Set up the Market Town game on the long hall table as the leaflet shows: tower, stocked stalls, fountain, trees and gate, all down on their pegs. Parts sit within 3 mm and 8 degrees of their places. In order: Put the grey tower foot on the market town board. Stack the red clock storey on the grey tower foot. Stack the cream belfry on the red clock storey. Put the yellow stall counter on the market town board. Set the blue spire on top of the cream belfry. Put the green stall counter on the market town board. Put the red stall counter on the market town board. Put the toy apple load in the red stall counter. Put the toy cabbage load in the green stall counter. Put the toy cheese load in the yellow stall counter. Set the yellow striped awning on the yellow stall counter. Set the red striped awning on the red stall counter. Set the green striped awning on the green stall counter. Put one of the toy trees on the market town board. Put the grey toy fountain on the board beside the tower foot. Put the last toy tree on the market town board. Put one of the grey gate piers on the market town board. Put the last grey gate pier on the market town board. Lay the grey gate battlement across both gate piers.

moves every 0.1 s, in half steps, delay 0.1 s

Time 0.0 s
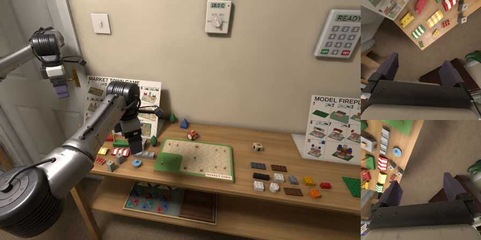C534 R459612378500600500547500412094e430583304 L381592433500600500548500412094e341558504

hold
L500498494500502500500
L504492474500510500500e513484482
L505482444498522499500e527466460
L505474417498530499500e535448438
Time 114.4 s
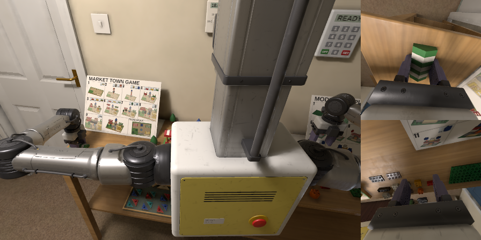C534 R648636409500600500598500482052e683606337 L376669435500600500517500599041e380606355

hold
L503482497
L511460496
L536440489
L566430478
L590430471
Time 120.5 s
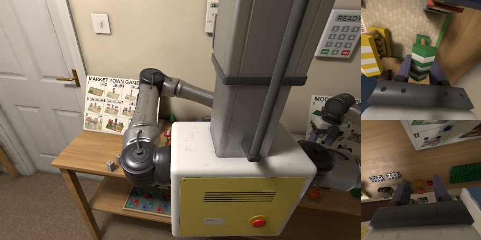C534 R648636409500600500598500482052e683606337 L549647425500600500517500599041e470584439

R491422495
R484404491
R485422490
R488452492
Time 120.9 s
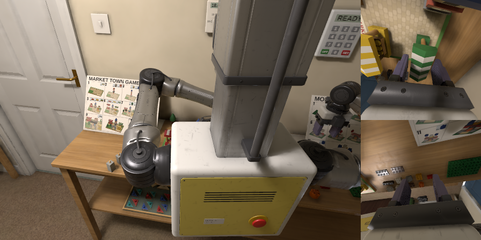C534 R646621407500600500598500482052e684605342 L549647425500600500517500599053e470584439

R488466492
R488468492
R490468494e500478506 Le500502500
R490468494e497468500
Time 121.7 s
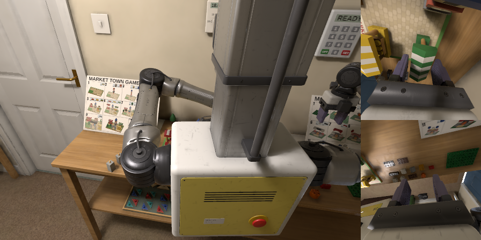C534 R641605404500600500598500482052e684596346 L549647425500600500517500599053e470584439

R481462489e495464503 L500492500
R481464489e494464500 L500492500
R479464487e492454488 L500490500
R473458485e485430471 L500482500500500500492
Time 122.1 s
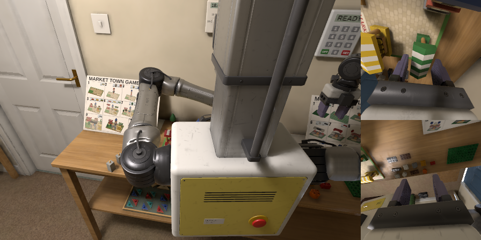C534 R636597402500600500598500483052e683589347 L549645425500600500517500599053e470583439

R454438471 L500458500
R439428464 L500440500
R443444468e455404454 L500448500
R460468476e463434460 L500466500
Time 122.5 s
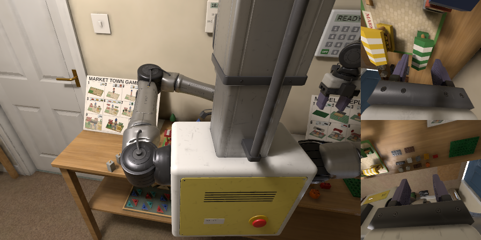C534 R627585396501600500598499482052e677569339 L549637425500600500517500599053e469579438

R482488487e480470475 L500484500
R495498496
hold
hold
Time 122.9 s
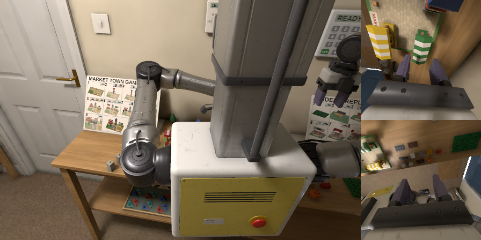C534 R622581393500600500598500483052e672560334 L549633425500600500517500599045e469577437

hold
hold
B500499502
B499493510
B497484524
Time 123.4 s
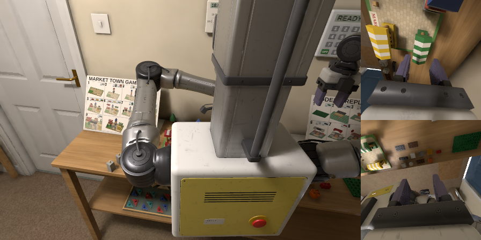C534 R622581393500600500598500483052e672560334 L549633425500600500517500599045e469577437

R503498500 B494473539
B492464551
B489457561
B486454569
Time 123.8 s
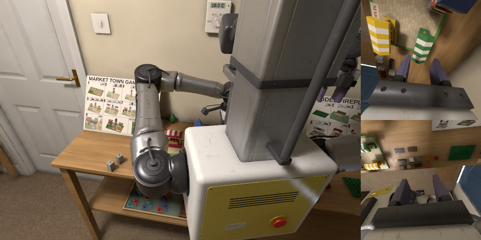C534 R627581402500600500600500495052e682560347 L551633424500600500504500600045e469577428

B483452573
B480452573
B478456569
B478461563
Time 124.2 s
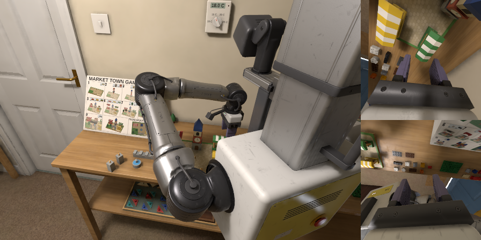C534 R633580415500600500599500517052e698560372 L553633420500600500483500598045e473577407

B480468554
B484477542
B489485528
B495493513
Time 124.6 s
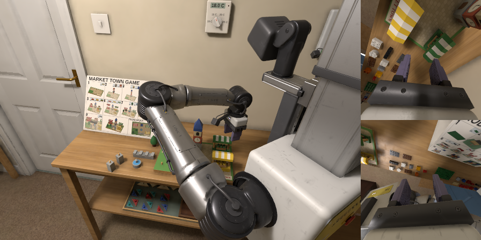C534 R635580421500600500595500531052e706560391 L555633414500600500468500595045e478577388

hold
hold
hold
hold
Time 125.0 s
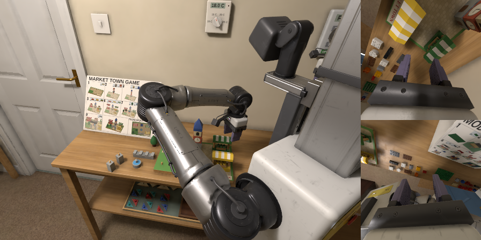C534 R634581421500600500595500533052e707560393 L555633414500600500467500594045e479577385

hold
hold
L494496516
L490492536499504502500
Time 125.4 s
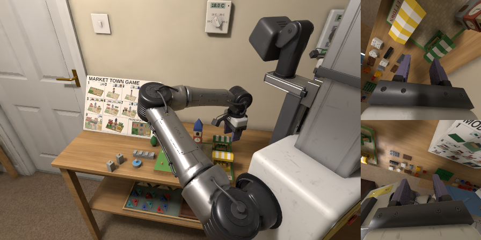C534 R634581421500600500595500533052e707560393 L555633414500600500467500594045e479577385

L480492564499514504500
L469496589498524509500
L457502603499540517500
L449506606498556524500
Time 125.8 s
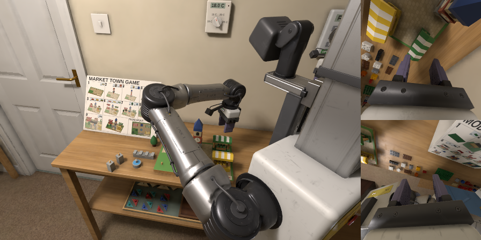C534 R634581421500600500595500533052e707560394 L550631430495600499480500598045e482578387

L444508600501564527500
L441510594504566527500
L435510592508566528500
L432510589511566528500
